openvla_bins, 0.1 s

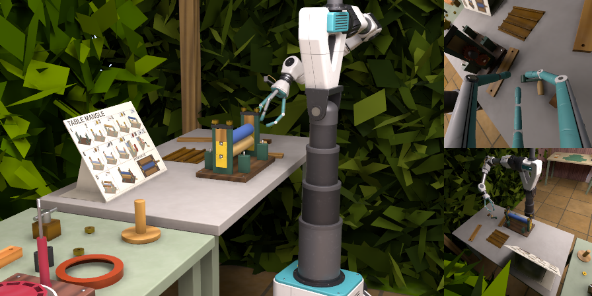R 177 -116 2653, -48 84 -24, 20 38 90, 38, tips 0 -25 199, 22 13 199, -22 13 200. Base. Camera 634, -1 -97 -24

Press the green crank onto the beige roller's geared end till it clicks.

126 136 127 141 127 123 56 128 128 128 128 128 128 128 128 128 128 128 128
